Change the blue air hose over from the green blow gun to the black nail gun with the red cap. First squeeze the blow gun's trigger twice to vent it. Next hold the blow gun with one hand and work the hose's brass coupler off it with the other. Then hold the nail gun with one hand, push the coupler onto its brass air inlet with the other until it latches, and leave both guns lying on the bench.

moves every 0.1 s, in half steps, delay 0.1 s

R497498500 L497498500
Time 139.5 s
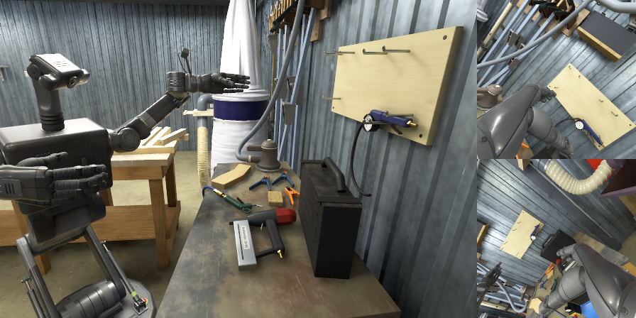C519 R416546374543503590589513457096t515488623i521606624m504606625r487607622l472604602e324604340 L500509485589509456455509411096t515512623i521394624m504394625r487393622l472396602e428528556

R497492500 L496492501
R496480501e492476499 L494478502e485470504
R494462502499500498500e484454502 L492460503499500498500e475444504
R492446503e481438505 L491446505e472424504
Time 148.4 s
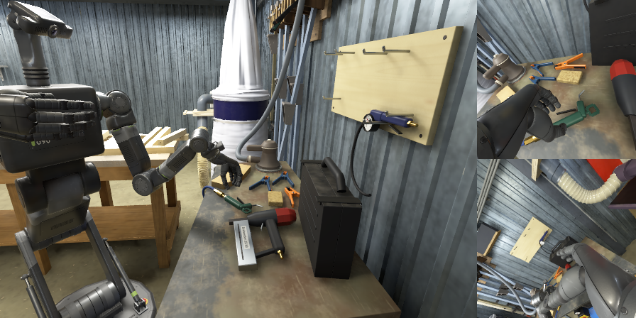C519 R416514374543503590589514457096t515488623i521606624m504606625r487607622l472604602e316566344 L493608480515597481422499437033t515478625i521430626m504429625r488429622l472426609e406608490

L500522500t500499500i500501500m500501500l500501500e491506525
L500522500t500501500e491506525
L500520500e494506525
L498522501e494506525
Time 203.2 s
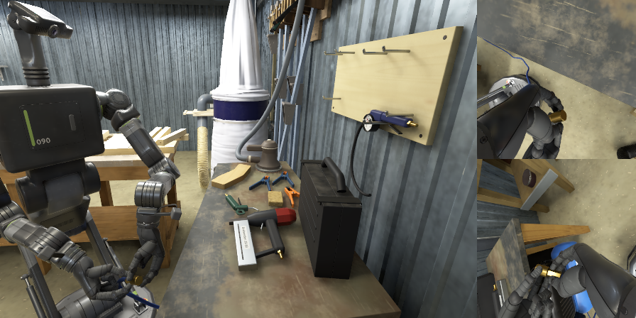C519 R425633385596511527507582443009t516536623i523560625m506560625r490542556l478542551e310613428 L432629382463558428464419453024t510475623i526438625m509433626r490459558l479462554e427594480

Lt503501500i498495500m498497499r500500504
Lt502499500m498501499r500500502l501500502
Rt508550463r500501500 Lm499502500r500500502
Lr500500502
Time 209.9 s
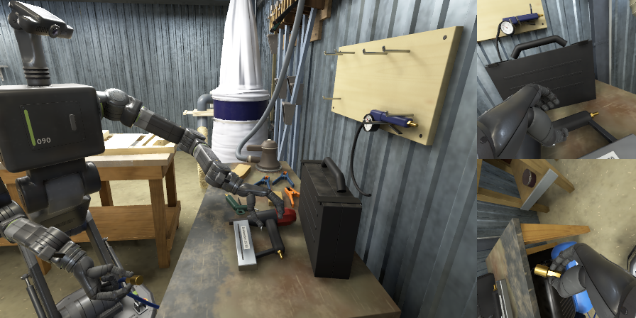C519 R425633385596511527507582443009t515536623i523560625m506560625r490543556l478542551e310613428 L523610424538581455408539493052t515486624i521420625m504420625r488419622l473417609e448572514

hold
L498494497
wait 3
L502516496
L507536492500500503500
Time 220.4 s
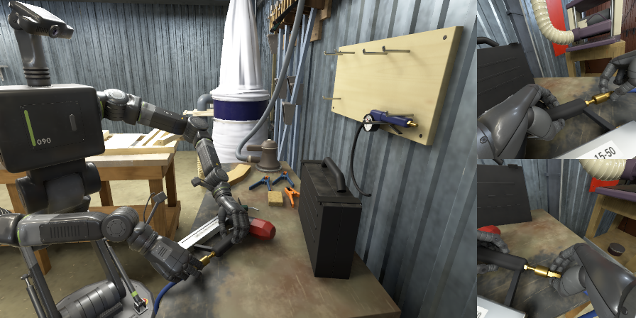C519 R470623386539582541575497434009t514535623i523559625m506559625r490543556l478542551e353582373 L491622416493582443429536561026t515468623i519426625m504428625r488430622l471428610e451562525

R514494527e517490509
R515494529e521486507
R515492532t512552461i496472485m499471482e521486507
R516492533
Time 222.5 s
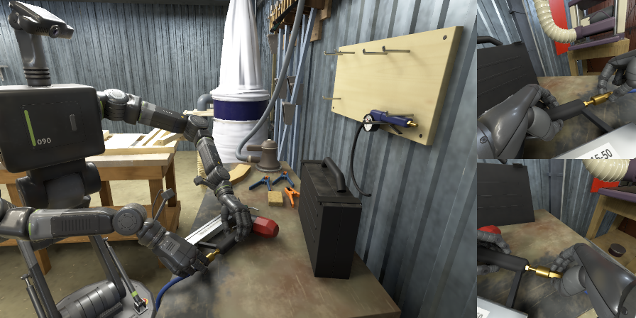C519 R473623389539583540575497434009t511535623i522559624m505560625r490543556l478542551e357579375 L493622418494583444428535560027t512468623i518426625m504427625r488429622l473429609e451560525

R489496499
R485496491
R482498486 L481496482
R482498484
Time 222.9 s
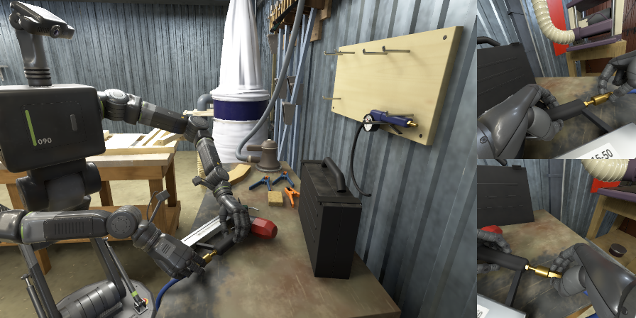C519 R471623387539582541576497435009t512535623i523559625m505560625r490543556l478542551e354580372 L492622416493582444429536561027t512468623i518426625m504427625r488429622l473429609e451561525

R482500481
R486500483
hold
hold
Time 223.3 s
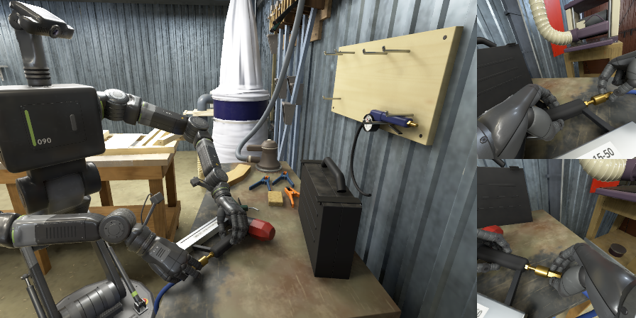C519 R469623385540582542576496435009t513535623i523559625m506560625r490543556l478542551e352580370 L490622414492582443430536562027t513468623i519426625m504428625r489429622l474429609e451561524

R492498493
hold
L501496504
R498500497t504531485i498485494m500484492
R501500502t501500500i500499500m500499500
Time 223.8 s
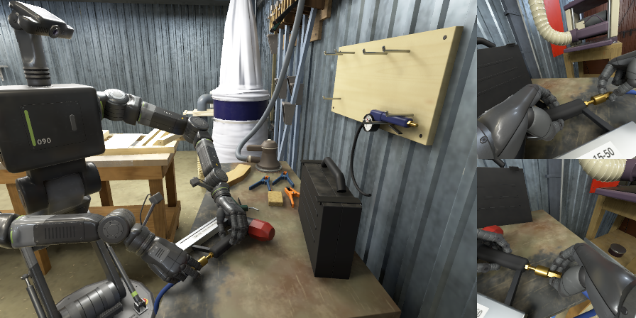C519 R468623385540582542576496435009t513535623i523559625m506560625r490543556l478542551e352580370 L490622414492582443430536562027t514468623i519426625m504428625r489429622l474429609e451562524

R501498504t500499500i500501500m499501500
Rt500499500i500502500m499502500
Rt500500499i500503500m500502500
Rt501499499i500503500m500503500
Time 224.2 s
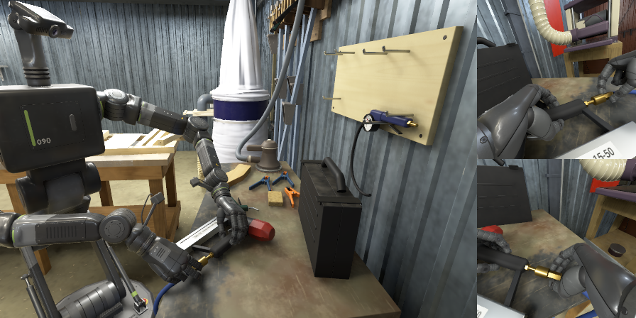C519 R469623385539582542576497435015t513531624i523560625m506561626r490543556l478542551e352580370 L490622414492582443430536562027t514468623i519426625m504428625r489429622l474429609e451561524

R496490498t501492500i500509501m500508500r500498503l500498503
R492474493t502486500i500514500m500512499r500497504l500499503
R487456487t502487501i500514501m500512500r500498507l501498506
R483442485t501493501i500507500l501500504
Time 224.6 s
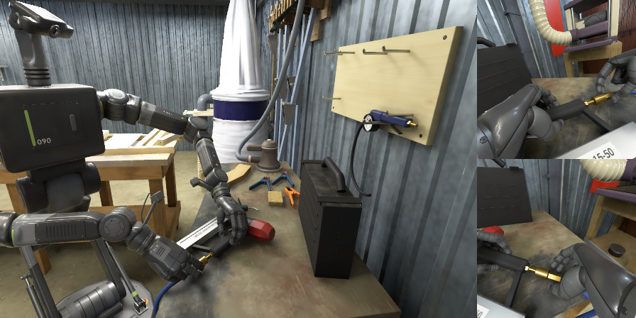C519 R469621385539582542576497435030t514524624i523569625m506569625r490541559l478541553e352579369 L490622414492582443430536562027t514468623i519426625m505428625r489429622l474429609e451561524

R483436485r500500504l500500503
R486438488r500500502l500500502
R491454492t500501500r500500502
R495476496r500500502
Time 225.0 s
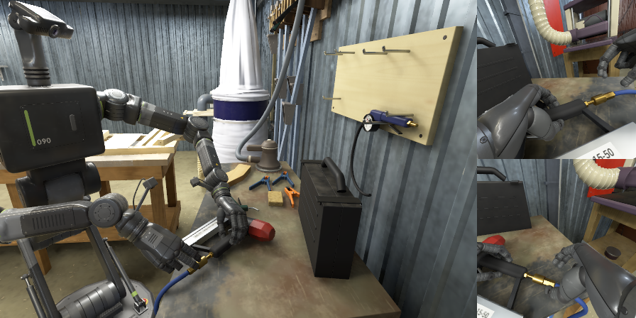C519 R466610382539582542576497435045t515517625i523576625m506577626r490540564l478540557e350576364 L490622414492582443430536562027t514468623i519426625m505428625r489429622l474429609e451561524

Rl500500501
hold
Rm501500500
Rl501499501
hold
R496496501
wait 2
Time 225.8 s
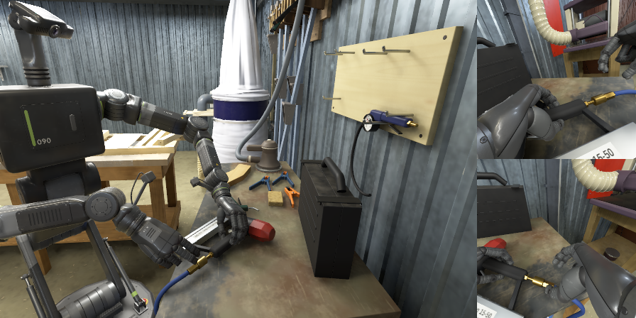C519 R466607382539582542576497435044t515517624i523576625m507577626r490540566l479539560e350574363 L490622414492582443430536562027t514468623i519426625m505428625r489429622l474429609e451561524

hold
R470480501e480508490 L517494502500488500500t504468487i502511498m500506498r499504499l498501500
R444460500 L531494501500480500500t507457478i501523494m500513496r499507498l499502500
R427448501502500499500 L545492506499470498500t511444460i501534488m500519493r500509497l499503500
R426448502 L550492509498466497500l500504500
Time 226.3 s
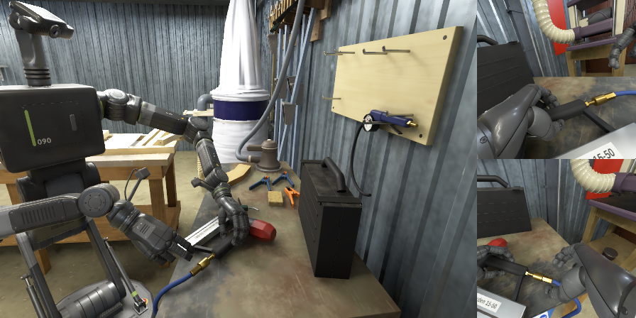C519 R461603382539582542576497435044t515517624i523576625m507577626r490540566l479539560e345575361 L492622414494582444427535559028t515469624i520425625m505427625r488429622l473428609e451562523

R430450501 L557494511498464497500m500518493e487532493
R440456501 L558494513498464497500m500516494e489528489
R453466501 L559494515499464496500m500515494l500504499e491530485
R464476503 L561496516500462497500
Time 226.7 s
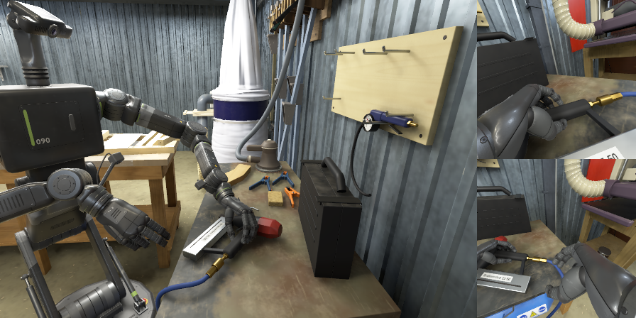C519 R447594382540581542576496435044t515517624i523576625m507577626r490540566l479539560e335574354 L500622415505582443417535543027t519471624i529429625m504430625r488430621l474429609e449567522

R481486502 L561496516499462496500
R493492501500500500500 L561494516499462496500t504441458i490531487r500507498l501504500
L557496514499462496500
L557494514499462496500
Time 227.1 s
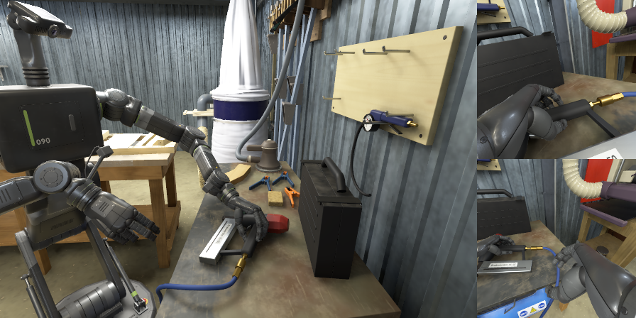C519 R442591382540581542576497435044t515517624i523576625m507577626r490540566l479539560e332574352 L511622417517583446409534525027t519471624i527428625m504430625r488430621l474428609e448571518

L553494512499462496500i501530489r501508498l502502500
R497498502 L551492514499464496500
L543492510499470496500
R498498501 L537492509499474496500
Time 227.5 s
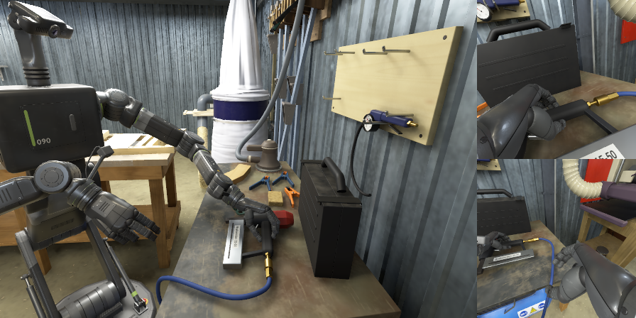C519 R443591382540582542576497435044t515517624i523576625m507577626r490540566l479539560e332573352 L521622419528583451406535504027t517470624i517428625m503429625r488430621l475429609e447575511

L525492506t506442459m502516494l500501500
hold
hold
hold
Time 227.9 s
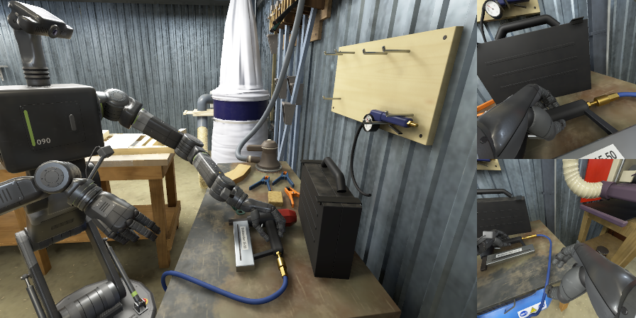C519 R443591382540582542576497435044t515517624i523576625m507577626r490540566l479539560e332573352 L526622419533582454406535494027t517470624i518428625m504429625r488430621l475428609e447576507

hold
L497496500500500500500
hold
Lt505442459r501508498
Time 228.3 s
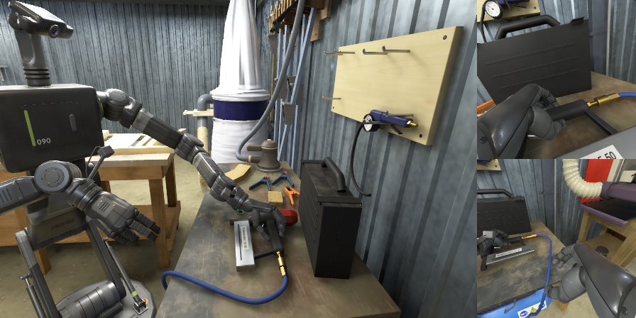C519 R443591382540582542576497435044t515517624i523576625m507577626r490540566l479539560e332573352 L526622419533582454406534495027t516470624i518428625m504429625r488430622l475427609e447576507

hold
hold
L497496500500500500500
hold
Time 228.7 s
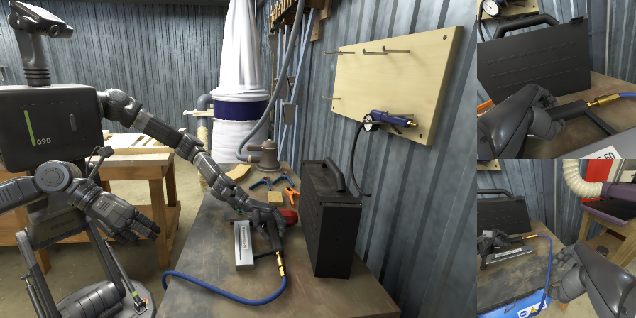C519 R443591382540582542576497435044t515517624i523576625m507577626r490540566l479539560e332573352 L526622419532583454406534495027t515470624i518428625m504429625r488429622l475427609e447576507

hold
hold
Lt502457478i502521494m501511496r501506499l500501500
Lt499489497i501505499m500503499r500501500
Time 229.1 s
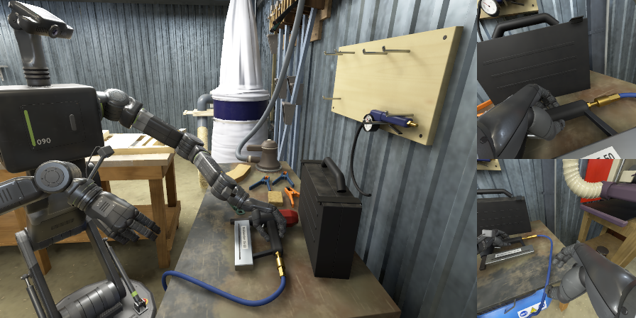C519 R443591382540582542576497435044t515517624i523576625m507577626r490540566l479539560e332574352 L526622419531583453406533496027t515470623i518428625m504428625r488429622l475427609e447576507

Lt500501500i500499500m500499500r500499500l500499500
Lt500501500i499499500m500499500l500499500
Lt500501500i499498500m500498500r500498500l500498500
Lt500501499i499498500m500498500r500498500l500497500
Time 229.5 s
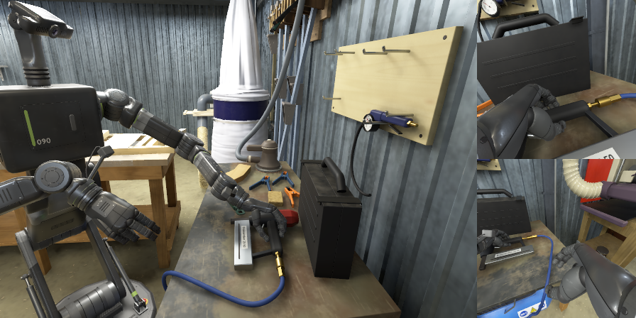C519 R443591382540582542576497435044t515517624i523576625m507577626r490540566l479539560e332573352 L526622419531583453406533496032t516473624i518426625m504427626r488427622l475425609e447576507

Lt500508500i500493500m500494500r500494500l500495500
Lt499517500i502489500m500490500r500490500l499490500
Lt499514500i502492500m500493500r500493500
Lt500507500i502498500m500498500r499498500l498495500
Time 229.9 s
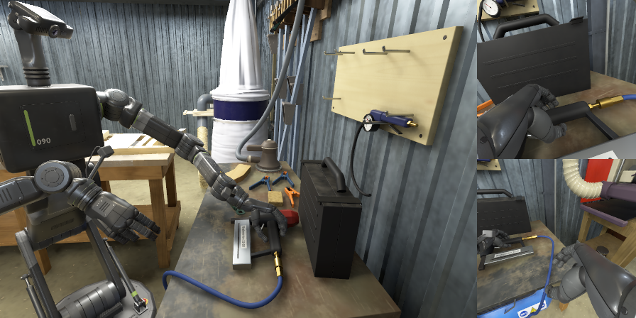C519 R443591382540582542576497435044t515517624i523576625m507577626r490540566l479539560e332573352 L526622419532583454406534495046t515481624i518419625m504420626r488421622l475419609e447576507

Li502502500m500502500l498500500
Lt500499501i501504500l499502500
Lt500499500l499502500
Lt500499500l500502500
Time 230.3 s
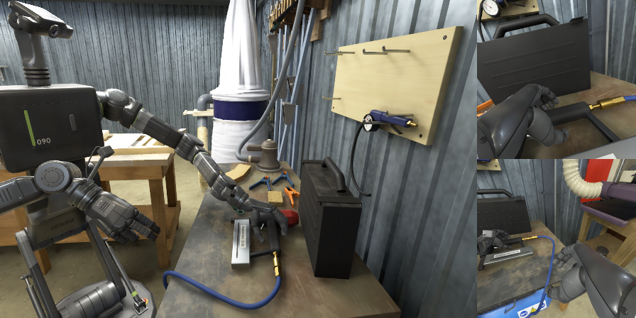C519 R443591382540582542576497435044t515517624i523576625m507577626r490540566l479539560e332573352 L526622419532583454406534495055t515488624i521417625m504419626r487419622l473415609e447576507

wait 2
L497490502500498497500
L496470508501494494500
L489446516
L480424523500498497500
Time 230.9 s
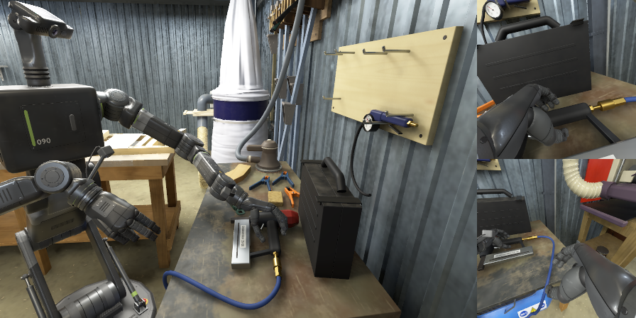C519 R443591382540582542576497435044t515517624i523576625m507577626r490540566l479539560e332574352 L526620420534582454407535494053t515487624i521419625m504419626r487419622l473417609e447576508

L462414529
L441416538e506466569
L426424545e501464576
L421432549e496464574
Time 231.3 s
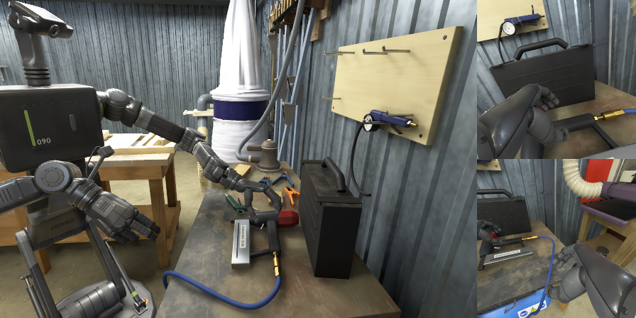C519 R443591382540582542576497435044t515517624i523576625m507577626r490540566l479539560e332573352 L519605426536582455407537493053t515487624i521419625m504419626r487419622l473417609e448571519

L426438545e494468563
L435446538e494470551
L445454530e495474542
L457464523e496478531
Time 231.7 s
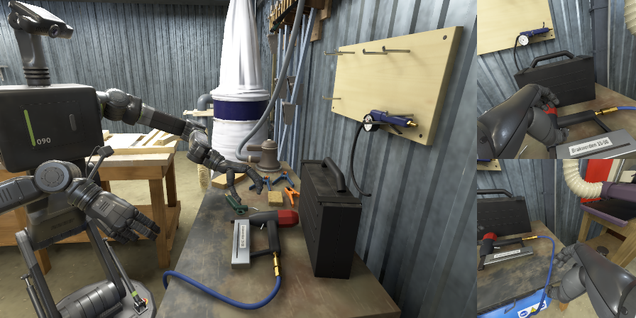C519 R443591382540582542576497435044t515517624i523576625m507577626r490540566l479539560e332573352 L505592435536582455407537493053t515487624i521419625m504419626r487419622l473417609e447564532

L468474517
L482484509
hold
hold
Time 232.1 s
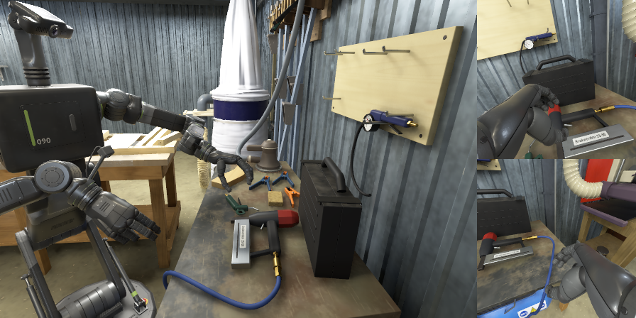C519 R443591382540582542576497435044t515517624i523576625m507577626r490540566l479539560e332573352 L499587438535582455407536493053t515487624i521419625m504419626r487419622l473417609e447561537

hold
hold
hold
hold
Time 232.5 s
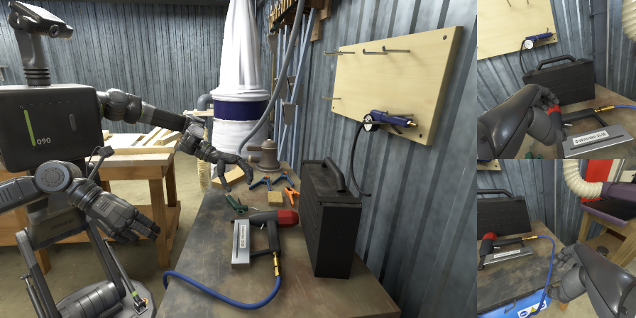C519 R443591382540582542576497435044t515517624i523576625m507577626r490540566l479539560e332573352 L499587438535582455407536493053t515487624i521419625m504419626r487419622l473417609e447561537

hold
hold
hold
hold
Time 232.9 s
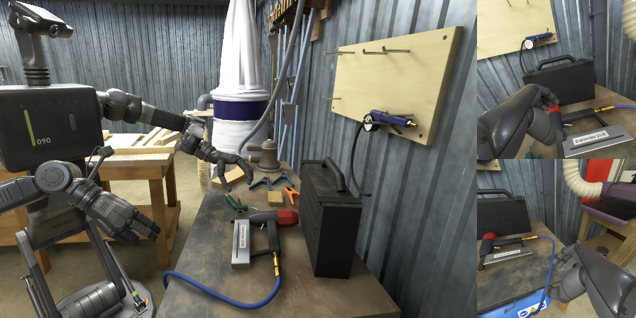C519 R443591382540582542576497435044t515517624i523576625m507577626r490540566l479539560e332573352 L499587438535582455407536493053t515487624i521419625m504419626r487419622l473417609e447561537

done
